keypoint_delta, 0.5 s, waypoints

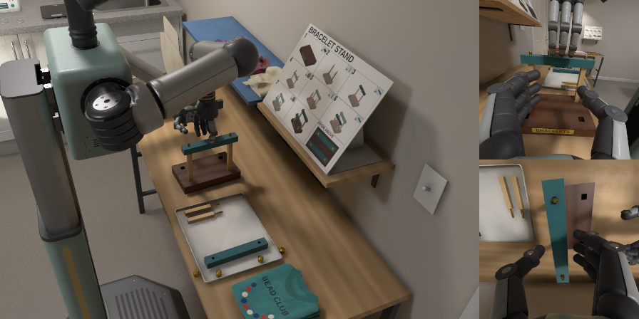R -81 896 1283, 2 100 -2, -44 3 90, 46, tips 0 -33 145, 23 31 147, 0 31 147, -23 31 147. L -139 950 1406, 45 0 -89, -89 0 -45, 59, tips 0 39 145, 23 -38 147, 0 -38 147, -23 -37 147. Base. Camera 1113, 2 61 79, 100 -3 0

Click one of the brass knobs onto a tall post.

R520465464503501498497499506t500500500i500501500m500501500r500501500 L499500500499499498506501503t500500500i500500500m500500500r500500500 B500500500
